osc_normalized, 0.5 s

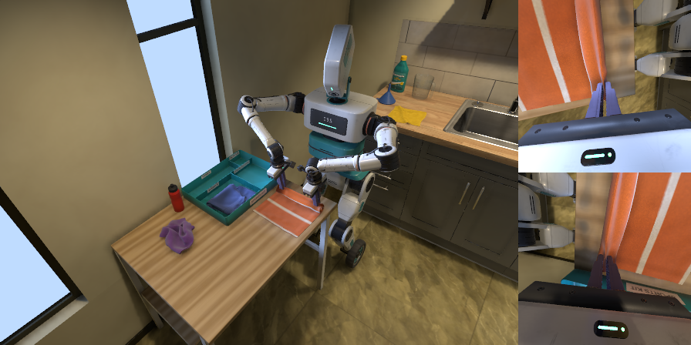R 375 -109 47, -19 0 -98, 98 0 -19, 9. L 376 101 46, -19 0 -98, -98 0 19, 7. Base. Camera 1356 675 1132, -56 -55 -62, -65 75 -7

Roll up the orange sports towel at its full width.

[0.039, 0.000, 0.031, 0.002, 0.467, -0.003, 0.92, 0.032, 0.001, 0.029, 0.000, 0.461, 0.000, 0.91, 0.000, 0.000, 0.000]
